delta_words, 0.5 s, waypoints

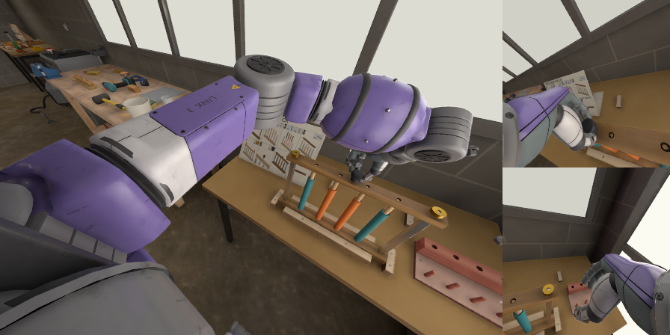R 468 289 127, -7 95 29, 97 0 23, 44, tips 15 17 124, 24 76 125, 6 76 126, -10 40 66. L 306 345 332, 0 100 0, 4 0 -100, 25, tips 16 -27 124, 23 -67 125, 6 -67 124, -10 -40 63. Base. Head 37 44. Camera 667, 0 70 72, 100 0 0

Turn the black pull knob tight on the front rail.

R down 1 tipaway 0 open 1t500500500i500500500m500500500r500501499 L left 1 away 1 cw 60 close 15t499486496i499506499m500507498r500499495 B500500500
